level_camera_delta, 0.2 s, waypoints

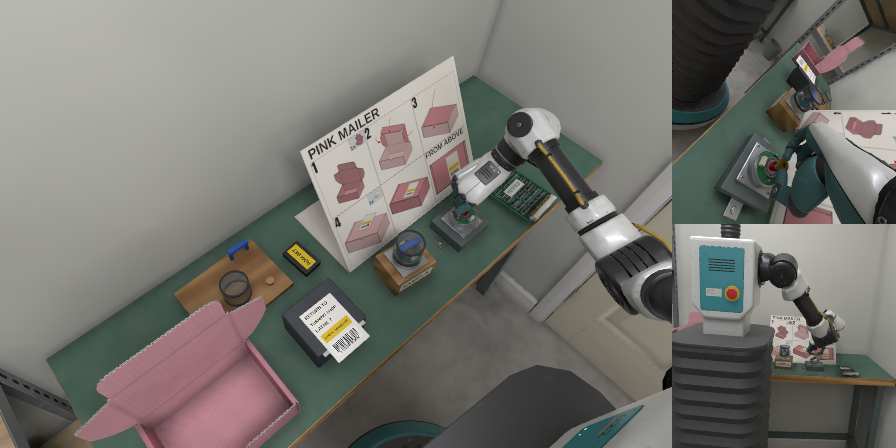R 290 838 584, -11 98 17, -78 2 -63, 5, tips 18 32 106, 19 60 108, 6 45 63, -10 43 56, -22 42 51. Base. Camera 1738, 1 84 54, 100 -1 0

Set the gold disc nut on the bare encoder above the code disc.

R500504500500500500495t500503498i501494497m500499501r500499500l500500500
